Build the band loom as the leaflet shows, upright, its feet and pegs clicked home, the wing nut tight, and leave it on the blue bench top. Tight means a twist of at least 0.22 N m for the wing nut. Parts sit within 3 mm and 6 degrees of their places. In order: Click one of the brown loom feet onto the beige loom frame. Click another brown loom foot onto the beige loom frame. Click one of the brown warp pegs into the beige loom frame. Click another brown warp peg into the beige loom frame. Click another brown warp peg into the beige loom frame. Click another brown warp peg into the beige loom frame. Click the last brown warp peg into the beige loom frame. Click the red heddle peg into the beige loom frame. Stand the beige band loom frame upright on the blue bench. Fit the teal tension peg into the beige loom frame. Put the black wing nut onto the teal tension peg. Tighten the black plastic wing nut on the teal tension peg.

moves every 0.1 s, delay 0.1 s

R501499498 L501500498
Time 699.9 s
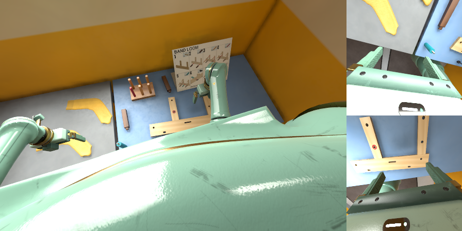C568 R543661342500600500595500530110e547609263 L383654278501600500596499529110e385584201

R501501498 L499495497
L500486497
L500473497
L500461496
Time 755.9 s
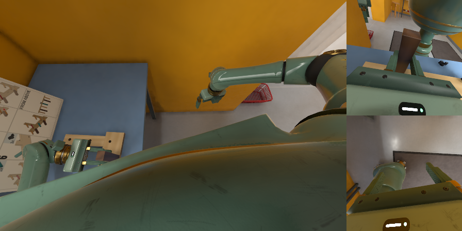C568 R550661339501600500595499530110e607567309 L441633263595530496496500400031e414601196

hold
L502501499
L502502499499500501523
hold
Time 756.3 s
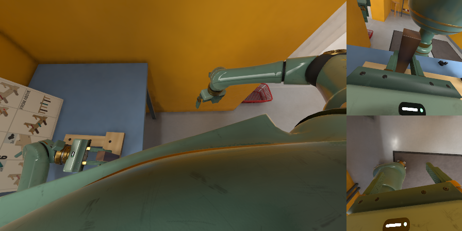C568 R550661339501600500595499530110e607567309 L441634263595530496496500400031e414601196

hold
hold
hold
hold
hold
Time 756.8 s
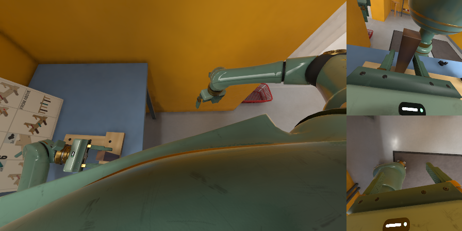C568 R550661339501600500595499530110e607567309 L441634263595530496496499400054e414601196

hold
R501493498 L494494499
R500482497 L485486500501501501500
R498467495 L477482503501501505500e472486509
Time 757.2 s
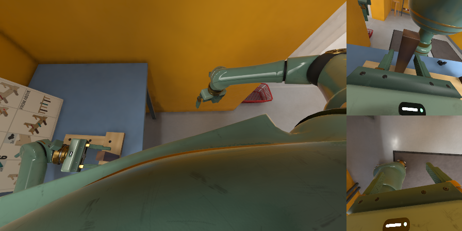C568 R550659338501600500595499530110e607566309 L439632263595531496496499400054e413600196

R497457492 L472482506501500511500
R497449491 L467485511501500521500
R497446491 L464490515502501529500
R497444491 L461491518502500534500e472482519
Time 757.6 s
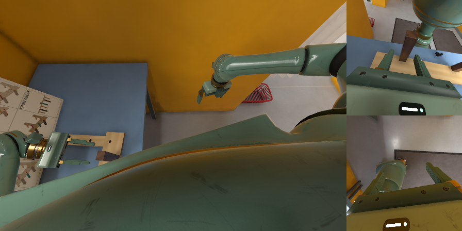C568 R548636335501600501595499530110e615555309 L424625268583556496495500400054e400593198

R497445491 L460491519502500535500e474483520
R497447491 L463491517502500532500e477483520
R497451492499500499500 L468492514501500528500e481485518
R498459494 L474493511501500522500e486489515
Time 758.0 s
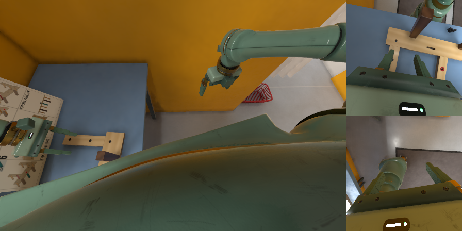C568 R545613331501600501595499530110e618546308 L407621275549587498495500400054e391586204

R499468495 L480494508501500517500e491493513
R501479496 L487496505501500512500
R502488497 L493497504501500508500
R502496498 L498499502
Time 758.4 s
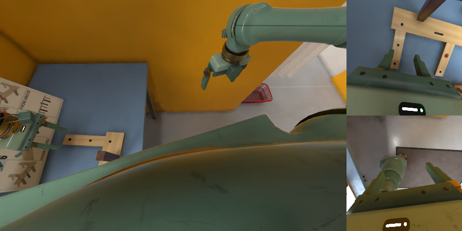C568 R544602330501600501595499530110e618541308 L400619278531595499495500400054e388584207

L501500500500500501500
hold
L502500499
hold
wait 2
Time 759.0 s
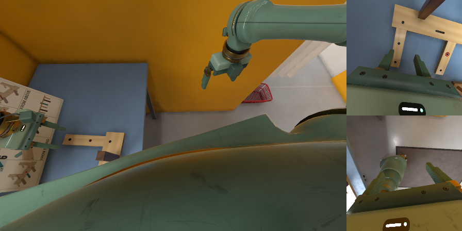C568 R544602330501600500595499530110e618541308 L400619278531595499495500400054e388584207

R503503501
L501499500
R503503500
hold
L502500499
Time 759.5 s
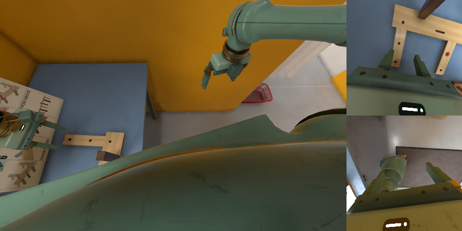C568 R545602330501600500595499530110e618541308 L400619278531595499495500400054e388583207

B500500501
B500499507
B500498519
B500497533
